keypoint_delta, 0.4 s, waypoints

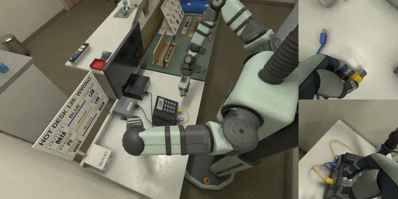R 157 756 525, 14 99 -9, -54 0 -84, 22, tips 13 26 105, 17 57 106, 4 64 105, -8 28 56. L -170 883 360, 3 68 73, 33 -70 64, 7, tips 13 -36 103, 20 -56 106, 2 -56 108, -8 -28 56. Base. Camera 942, -8 84 54, 100 10 0

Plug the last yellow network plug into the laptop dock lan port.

R500500501503500503498500496t500500500i499500500m500501501r500500500 L525520522489451529501448545t503472483i498516495m501513495r500500500 B500500500
